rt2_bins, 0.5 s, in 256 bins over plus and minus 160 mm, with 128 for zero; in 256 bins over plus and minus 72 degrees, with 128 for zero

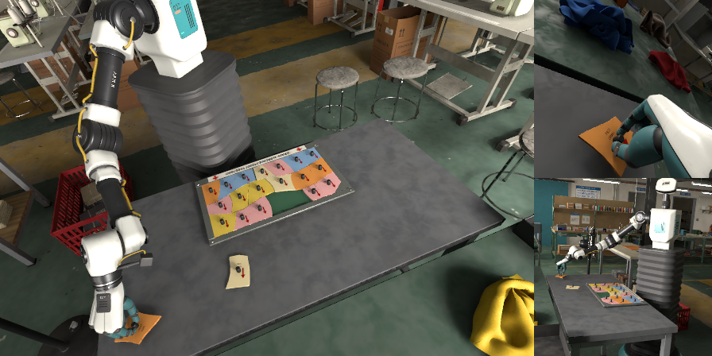R 341 -726 37, 0 0 -100, 51 -86 0, 2, tips 15 33 124, 16 57 126, 6 43 69, -10 40 61, -21 40 55. Base. Camera 808 -686 737, -43 55 -72, 86 50 -13

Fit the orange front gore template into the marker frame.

0 151 203 152 128 128 166 255 128 128 128 128 128 128 128 129 125 128 129 127 128 128 127 128 128 128
